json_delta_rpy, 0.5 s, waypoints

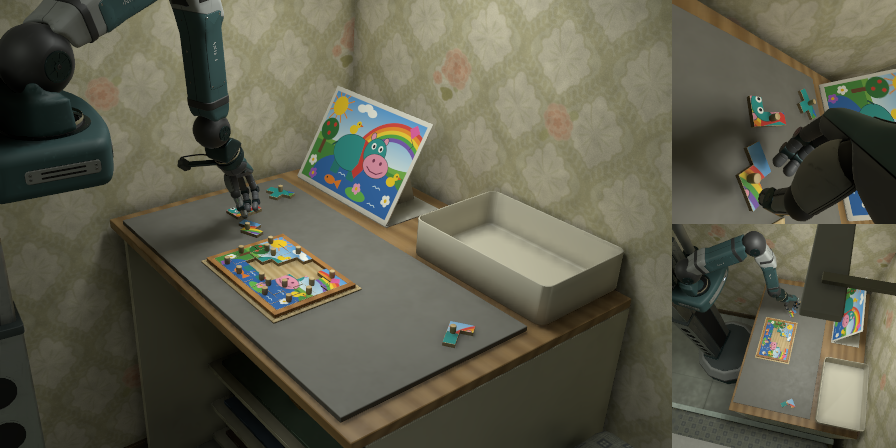R 493 202 70, 12 -26 -96, 67 74 -12, 26, tips 16 26 124, 21 67 125, 4 67 125. Camera -152 -1271 850, 46 77 -45, 86 -50 2

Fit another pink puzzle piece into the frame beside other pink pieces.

{"arm": {"position": {"x": 1.5, "y": -1.3, "z": -15.6}, "rotation": {"roll": 14.7, "pitch": 6.3, "yaw": -24.0}, "thumb": {"thumb_x": 0.0, "thumb_y": 0.1, "thumb_z": 0.0}, "index": {"index_x": -0.3, "index_y": 0.7, "index_z": 0.1}, "middle": {"middle_x": 0.0, "middle_y": -0.1, "middle_z": 0.0}}}
